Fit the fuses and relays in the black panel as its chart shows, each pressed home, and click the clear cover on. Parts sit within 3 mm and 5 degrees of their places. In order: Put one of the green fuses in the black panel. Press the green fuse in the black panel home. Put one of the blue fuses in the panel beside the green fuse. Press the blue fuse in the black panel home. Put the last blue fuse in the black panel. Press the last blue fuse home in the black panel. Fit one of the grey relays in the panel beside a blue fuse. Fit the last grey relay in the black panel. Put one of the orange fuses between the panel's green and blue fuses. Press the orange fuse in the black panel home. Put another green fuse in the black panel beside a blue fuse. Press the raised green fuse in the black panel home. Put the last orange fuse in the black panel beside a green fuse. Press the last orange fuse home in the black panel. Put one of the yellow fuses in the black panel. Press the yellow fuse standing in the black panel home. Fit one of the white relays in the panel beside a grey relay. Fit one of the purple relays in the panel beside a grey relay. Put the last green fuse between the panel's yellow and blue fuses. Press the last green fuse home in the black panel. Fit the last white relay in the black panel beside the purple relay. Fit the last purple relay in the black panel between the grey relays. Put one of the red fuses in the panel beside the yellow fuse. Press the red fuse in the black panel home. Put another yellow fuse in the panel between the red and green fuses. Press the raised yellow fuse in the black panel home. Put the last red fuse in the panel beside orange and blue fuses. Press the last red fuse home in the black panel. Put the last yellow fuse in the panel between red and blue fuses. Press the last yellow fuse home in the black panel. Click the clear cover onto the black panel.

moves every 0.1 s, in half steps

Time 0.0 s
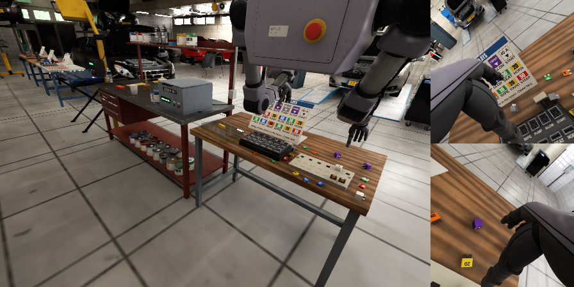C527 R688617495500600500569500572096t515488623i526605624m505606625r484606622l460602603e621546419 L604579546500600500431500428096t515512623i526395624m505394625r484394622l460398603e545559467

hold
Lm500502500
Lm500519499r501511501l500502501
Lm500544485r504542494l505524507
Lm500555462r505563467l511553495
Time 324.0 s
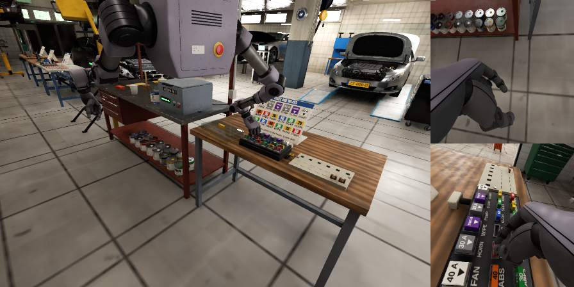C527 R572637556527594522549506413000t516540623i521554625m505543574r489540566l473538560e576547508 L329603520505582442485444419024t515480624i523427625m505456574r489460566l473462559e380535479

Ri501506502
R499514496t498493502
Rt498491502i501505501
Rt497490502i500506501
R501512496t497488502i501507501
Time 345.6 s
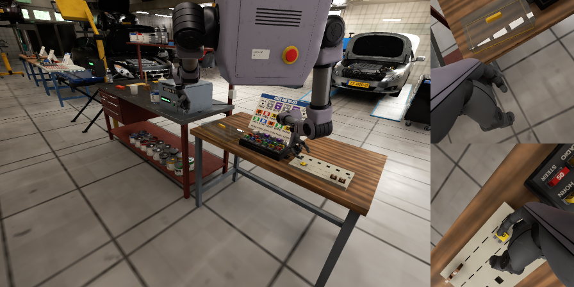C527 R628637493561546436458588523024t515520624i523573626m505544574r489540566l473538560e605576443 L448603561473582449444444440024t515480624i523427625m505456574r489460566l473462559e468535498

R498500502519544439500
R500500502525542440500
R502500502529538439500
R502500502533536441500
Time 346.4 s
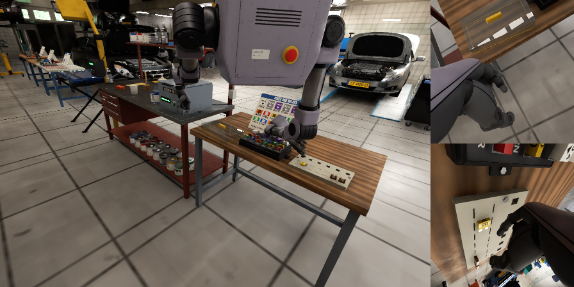C527 R627635493551536421555556561024t515520624i523573626m505544574r489540566l473538560e590578441 L448603561473582449444444440024t515480624i523427625m505456574r489460566l473462559e468535498

R500500498554516451500
R497502496558512454500
R497504496561508458500
R499506496549504468500
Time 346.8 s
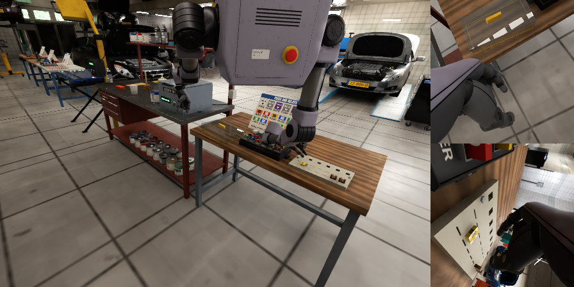C527 R627636493558549434573505568024t515520624i523573626m505544574r489540566l473538560e586578435 L447603561473582449444444440024t515480624i523427625m505456574r489460566l473462559e468535498

R499508496535500479500
R500506498520500488500
hold
hold
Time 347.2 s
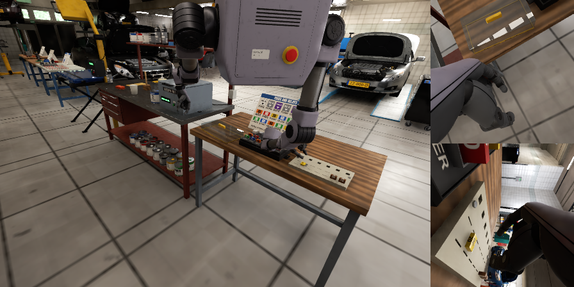C527 R627637493563553443573485567024t515520624i523573626m505544574r489540566l473538560e585577433 L448603561473582449444444440024t515480624i523427625m505456574r489460566l473462559e468535498

hold
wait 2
R502498500
hold
hold
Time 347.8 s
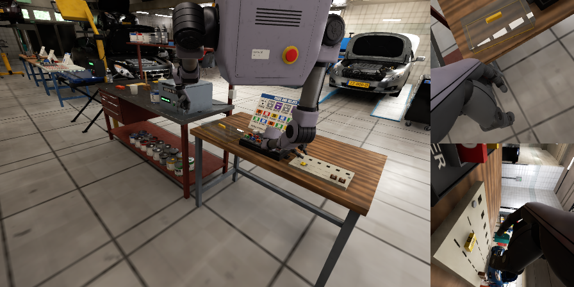C527 R627637493563553443573485567024t515520624i523573626m505544574r489540566l473538560e585577432 L448603561473582449444444440024t515480624i523427625m505456574r489460566l473462559e468535498

hold
R502518500500496500500
R502534498500494502500
R502540498
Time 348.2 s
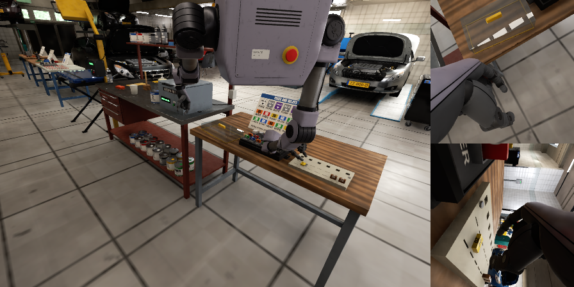C527 R628642493564553444571486569024t515520624i523573626m505544574r489540566l473538560e585577433 L448603561473582449444444440024t515480624i523427625m505456574r489460566l473462559e468535498

R500542500
R500532502500500500500
R500524500
R500518500
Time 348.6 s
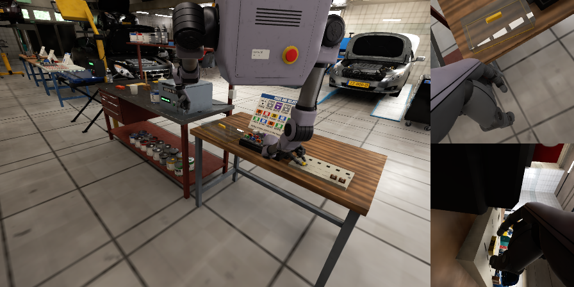C527 R628649493564553444571486569024t515520624i523573626m505544574r489540566l473538560e585578437 L448603561473582449444444440024t515480624i523427625m505456574r489460566l473462559e468535498

R498514500
R500508500
R500504498
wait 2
Rt502504500i500495499
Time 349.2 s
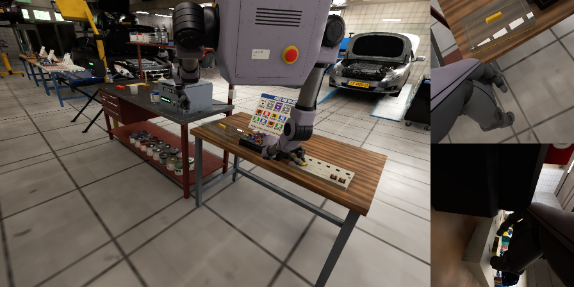C527 R628650493564553444571486569024t514520624i523573626m505544574r489540566l473538560e585578439 L448603561473582449444444440024t515480624i523427625m505456574r489460566l473462559e468535498

R500506498t501508500i499494500
Rt501511500
Rt501505500i499494500
Rt500504500i499493499
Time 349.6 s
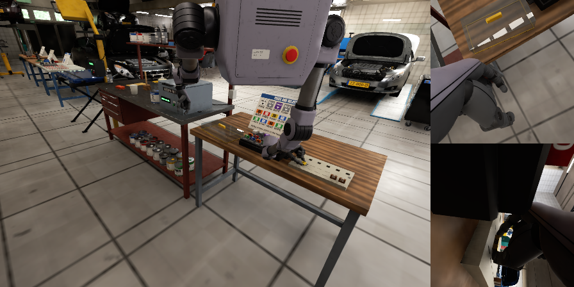C527 R628650493564553445571485569014t515528624i523570626m505544574r489540566l473538560e585578439 L448603561473582449444444440024t515480624i523427625m505456574r489460566l473462559e468535498

Rt501503499i500492498r500500499l500500499
Rt502514496i499481494m500500497r500500497l500500498
Rt503524491i498472489l500500497
Rt503525490i498471488m500500497r500500497
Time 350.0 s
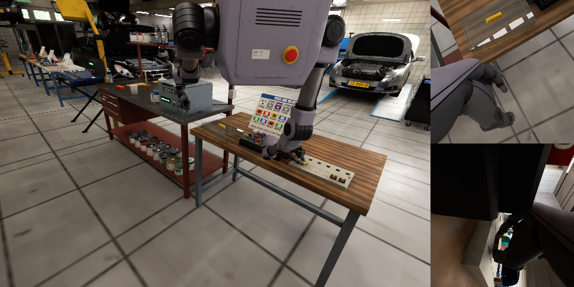C527 R628650493564553445571485569010t513531623i522568626m505544572r489540564l473538558e585578439 L448603561473582449444444440024t515480624i523427625m505456574r489460566l473462559e468535498

Ri498471488m500500497r500500497l500500498
R495502495t505523491m500500497r500500497l500500498
R495496495t506523492m500500497r500500497l500500498
R497484496m500500497r500500497l500500498
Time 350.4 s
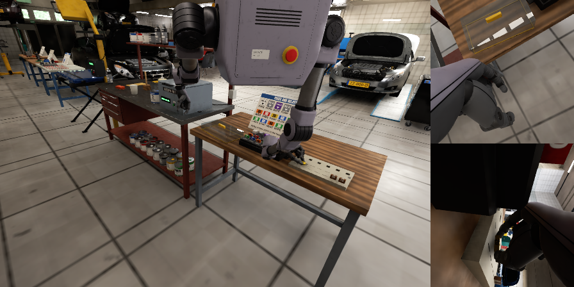C527 R628649493564553445571486569010t512530623i522567625m505544568r489540560l473538555e585578438 L447603561473582449444444440024t515480624i523427625m505456574r489460566l473462559e468535498

R502472500t507521493i498475491m500500497l500500498
R500464510511506502500t507514496i499484495m500500497r500501497l500501498
R497456529534516508500t506511498i499488497m500500497l500501498
R496450544551526513500t505511497l500501498
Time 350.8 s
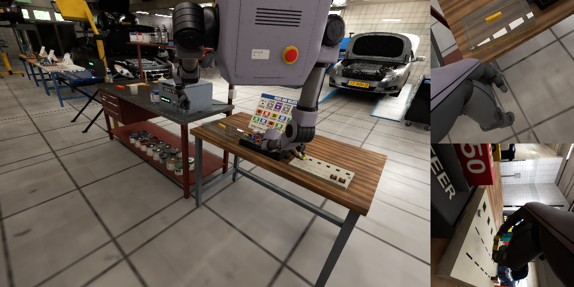C527 R627641497557565450577478559012t515528624i522566626m505544564r488541557l473539553e585578435 L447603561473582449444444440024t515480624i523427625m505456574r489460566l473462559e468535498

R497452547560532513500t503512497m500501498r500501499
R495458550561534513500r500502499l500501499
R496460552562534515500
R496462552562534515500
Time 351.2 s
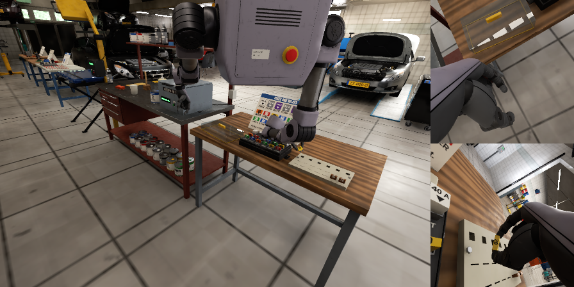C527 R625633509538589474592468524012t515528624i522567626m505545563r488543556l472540551e587578436 L448603561473582449444444440024t515480624i523427625m505456574r489460566l473462559e468535498

R495464550558536515500t502514496i499486496l500501499
R495466550558538517500t502517495i498483495
R495468550558538517500t502515496i499485496
R493472548556538518500t503517495i498484495
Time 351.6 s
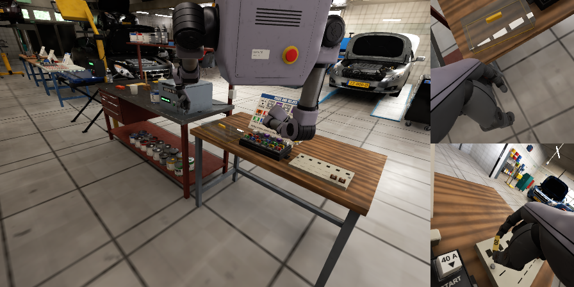C527 R624626521523597508596479483012t514529624i522566626m505545563r488543555l472540550e588578440 L448603561473582449444444440024t515480624i523427625m505456574r489460566l473462559e468535498

R493474550555538520500t504519494i498481493
R493476550553540522500t504521493i498479492
R494480552555542524500t504519494i498482494
R493486546549536521500t505521493i498480493
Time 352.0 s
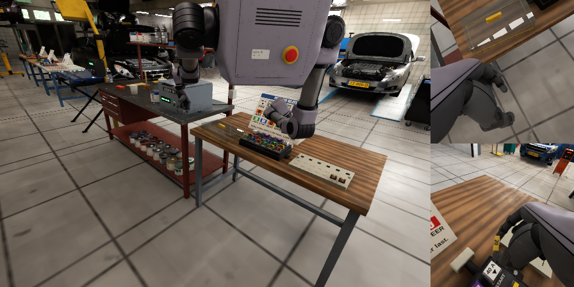C527 R622621534515590542587508452011t513529624i522566626m505545563r488543555l472540550e590578444 L448603561473582449444444440024t515480624i523427625m505456574r489460566l473462559e468535498

R494496534534526516500t505524491i498477491
R496500521520516510500t506527490i498475490
Rt505523492i498478491
R500500500502502502500t505515496i499485495
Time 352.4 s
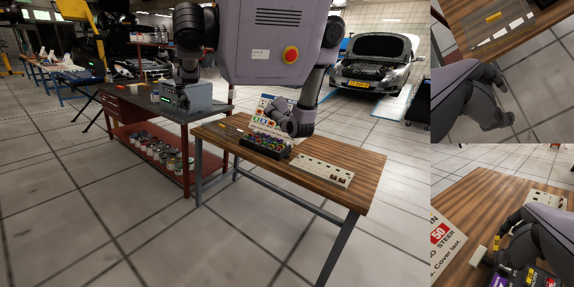C527 R621620538514584552581520445011t513529624i522566625m505545563r488543555l472540550e590578447 L448603561473582449444444440024t515480624i523427625m505456574r489460566l473462559e468535498

Rt505511497i499489497
hold
Rt503511497 B502503499
Rt502512497 B505509495
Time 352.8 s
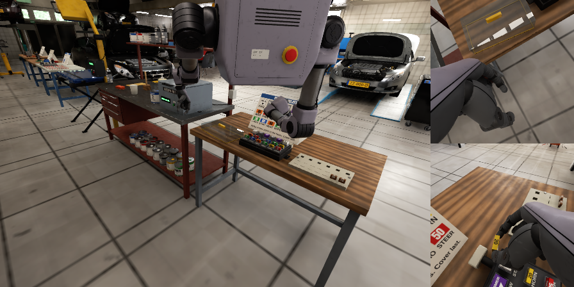C527 R621620538514584552581520445012t515529624i522567626m505545563r488543555l472540550e590578447 L447603561473582449443444440024t515480624i523427625m505456574r489460566l473462559e468535499

B510518489
B516528482
B522536477
B526544473
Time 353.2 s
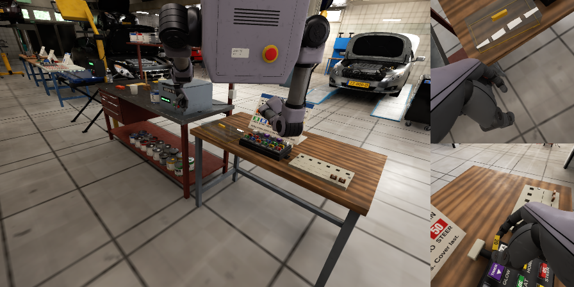C527 R613620538517584551577520440012t515528624i522567626m505545563r488543555l472540550e579578448 L441603572470582451440444443024t515480624i523427625m505456574r489460566l473462559e460535507

B529549470
B531552467
B533555465
B534556465
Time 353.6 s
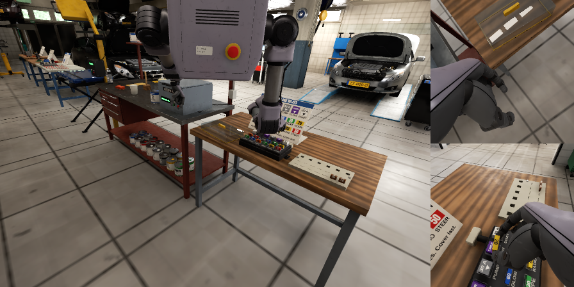C527 R599620541522584549571521433012t515528624i522567626m505545563r488543555l472540550e557578454 L432603592465582454435443450024t515480624i523427625m505456574r489460566l473462559e444535524

B534555465
B532554466
B529549469
B525543473
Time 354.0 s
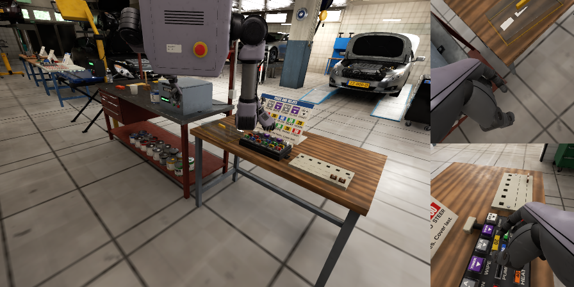C527 R586620544527584546564521426012t515528624i522567626m505545563r488543555l472540550e535578463 L424603612461581458430443456024t515480624i523427625m505456574r489460566l473462559e430535544

B522537477
B517528482
B511519487
R504500497 B506510493
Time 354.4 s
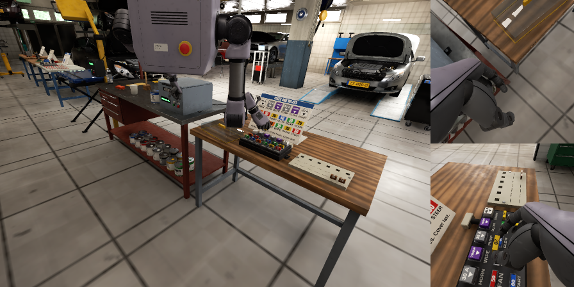C527 R580620546529584545560520423012t515528624i522567626m505545563r488543555l472540550e523578469 L422603622459582460428444460024t515480624i523427625m505456574r489460566l473462559e423535555

hold
hold
hold
hold
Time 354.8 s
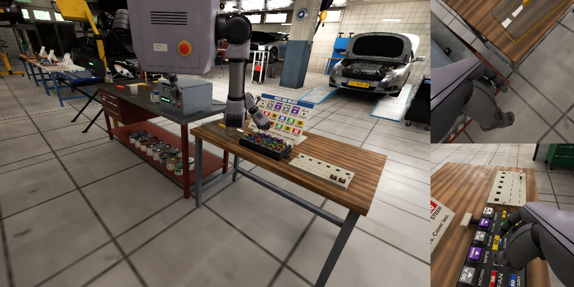C527 R580620546529584545560520423012t515528624i522567626m505545563r488543555l472540550e523578469 L422603622459582460428444460024t515480624i523427625m505456574r489460566l473462559e423535556

hold
Rt501513497
hold
hold
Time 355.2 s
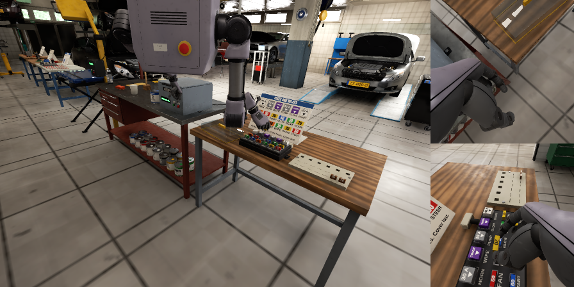C527 R580620546529584545560520423012t513529624i522567626m505545563r488543555l472540550e522578469 L422603622459582460428444460024t515480624i523427625m505456574r489460566l473462559e423535556

R498528500
R498558500500502502500
R496568501
R498564500498502500500t504515495i499485495
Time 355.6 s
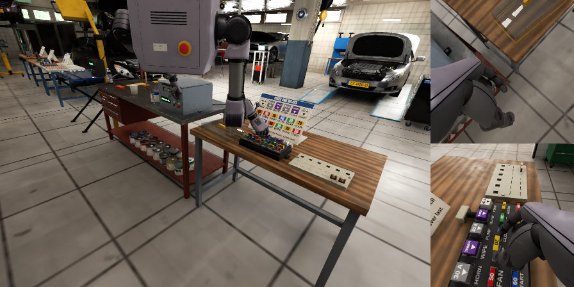C527 R580632547529585544559521422012t513529624i522567626m505545563r488543555l472540550e522578470 L422603622459582460428444460024t515480624i523427625m505456574r489460566l473462559e423535556

R498546500t504517494i499483494
R498524502t504520493i498480493
R500512502t504518494i499482494
Rt504512497i499488497
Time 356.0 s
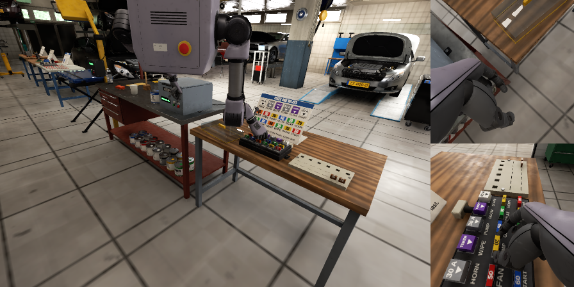C527 R580637547530585544559520422011t513529624i522566625m505545563r488543555l472540550e522577472 L422603622459582460428444460024t515480624i523427625m505456574r489460566l473462559e423535556

R500502500
R500504498500500502500
hold
R502502500
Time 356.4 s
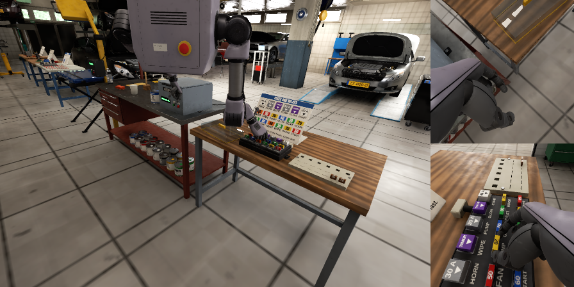C527 R580638547529585544559521422012t515529624i522567626m505545563r488543555l472540550e522577472 L422603622459582460428444460024t515480624i523427625m505456574r489460566l473462559e423535556

hold
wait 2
R500500498
R499502496
R502502498497500496500
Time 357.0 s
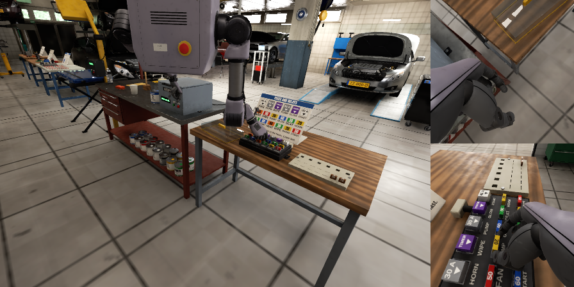C527 R580638547529585544559521422012t515529624i522567626m505545563r488543555l472540550e522577472 L422603622459582460428444460024t515480624i523427625m505456574r489460566l473462559e423535556

R505502503495500495500
R500502502495500493500
R494504501492500491500t502516495i499486495
R493506503490500490500t502514496i499488496
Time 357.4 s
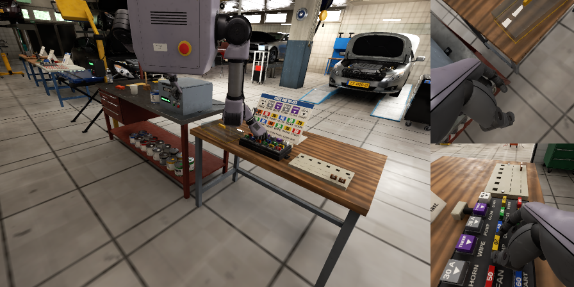C527 R580639547533585540560514421012t515528624i522566626m505545563r488543555l472540550e521577474 L422603622459582460428444460024t515480624i523427625m505456574r489460566l473462559e423535556

R495506507490500490500t502516496i499486496
R497506505493500493500t502518495i498483495
Rt502521493i498480493
R498504500500500500500t503523492i498477491
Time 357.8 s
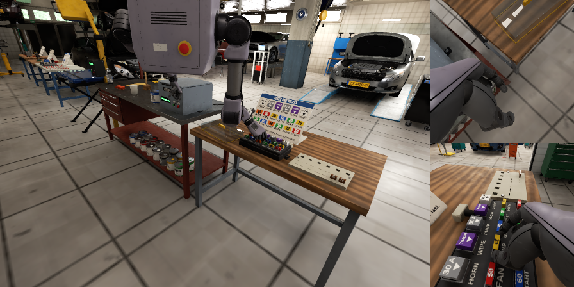C527 R579639547538585536560507420011t514530624i522567626m505545563r488543555l472540550e520577477 L422603622459582460428444460024t515480624i523427625m505456574r489460566l473462559e423535556

Rt504525491i498474490
Rt505526490i498473489
R500506502
R500508502
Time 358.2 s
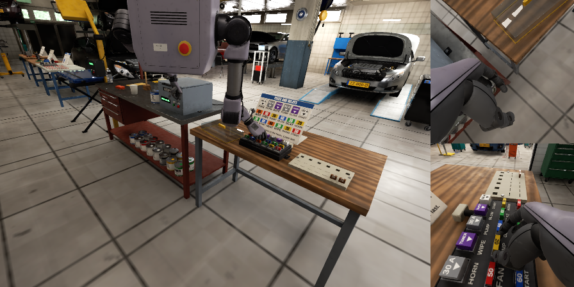C527 R579639548538585536560507420011t514530624i522566625m505545563r488543555l472540550e520577478 L422603622459582460428444460024t515480624i523427625m505456574r489460566l473462559e423535556

R500510502
R500510500
hold
hold
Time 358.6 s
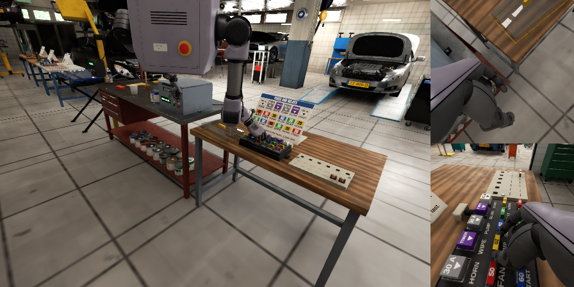C527 R579640548538585536560507420011t514530624i522566625m505545563r488543555l472540550e520577478 L422603622459582460428444460024t515480624i523427625m505456574r489460566l473462559e423535556

Rt503520493i498480493
R498504500t501507498i499493498
R498502500t500499500i500501500
R498496500
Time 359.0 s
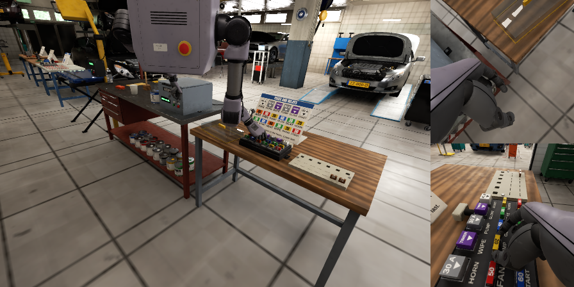C527 R579640548538585536560507420012t514529624i522568625m505545563r488543555l472540550e520577478 L422603622459582460428444460024t515480624i523427625m505456574r489460566l473462559e423535556

R500480498t500499500
R500466498i500500499
R500474500t500498500i500502500
Rt500495500m500499503r500499502l500499502
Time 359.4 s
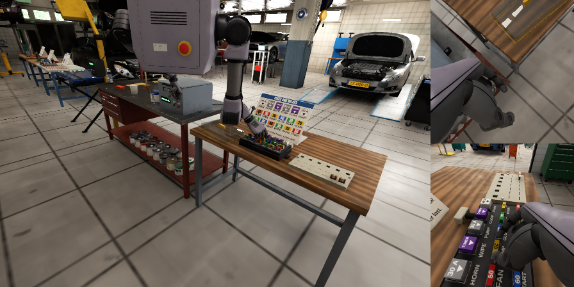C527 R579635548538585536560507420014t514528624i522569625m505545563r488543555l472540550e519577476 L422603622459582460428444460024t515480624i523427625m505456574r489460566l473462559e423535556

Rt501495501m500499506r500499505l500499504
Rr500499506l500499504
Rt501501501i500498500m500499509r500498508l501498507
R502500502498502502500t501506500i500495500
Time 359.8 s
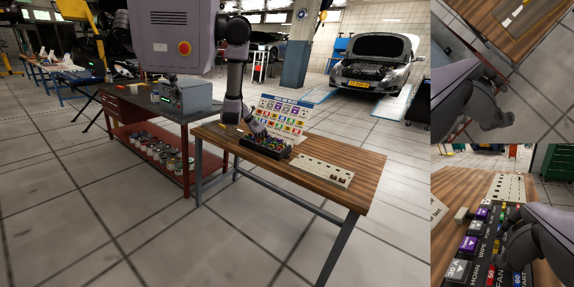C527 R579635548538585536560507420019t515523625i523570626m505544570r489541562l473539556e519577476 L422603622459582460428444460024t515480624i523427625m505456574r489460566l473462559e423535556

R502498502497504505500t500509500i499492500r500499504
R503498504495506507500t500511500i499490500
R502500502494506509500t500504500i500495500
R502498502492506510500t500504500i499494500
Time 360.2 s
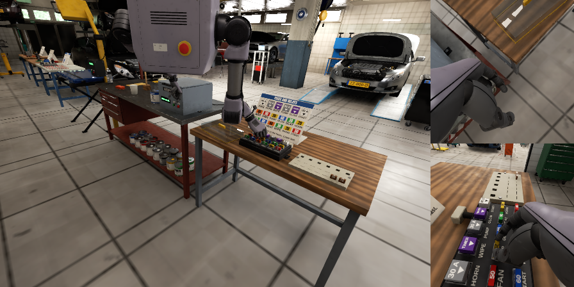C527 R579635548535588532557507418003t515533625i522561626m505543574r489540566l473537559e521577479 L422603622459582460428444460024t515480624i523427625m505456574r489460566l473462559e423535556

R503498504492508510500t500503499i499496499
R503498504492508510500t501513496i499487495m500500498r500500498l500500498
R504498501494508509500t500502500i500499500m500501500r500499500l500500501
R504500501496506509500t501505499i500495499m500500499r500500499l500501500
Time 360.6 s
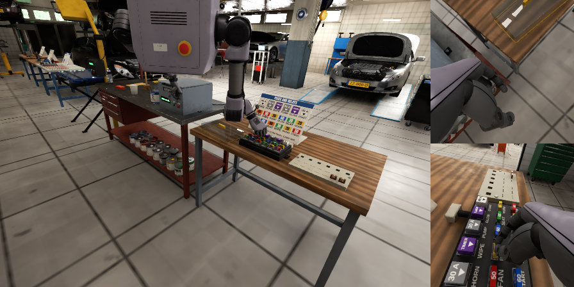C527 R580634548530592525551506414000t515540623i521552623m505543573r489540565l473537558e523575484 L422603622459582460428444460024t515480624i523427625m505456574r489460566l473462559e423535556

R502500502495504507500t501504499i500496499m500500497r500500497l500500497
R500506502t500497501i500503501m500500501r500500501l500500501
R500514500l500500501
R500516498m500500502r500500502l500500502
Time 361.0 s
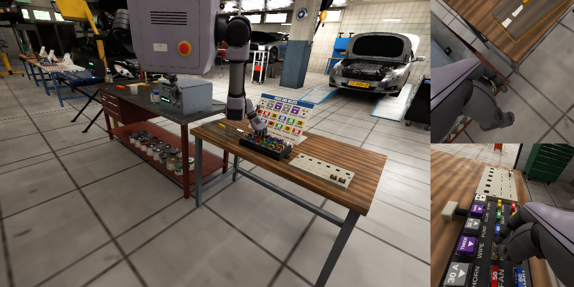C527 R580635548527594522550506413000t516539624i521555625m505543574r489540566l473538559e525575486 L422603622459582460428444460024t515480624i523427625m505456574r489460566l473462559e423535556

R500518498t499497501
R500520498t499496501
R500522498i500503501
Rt499496501i500504502
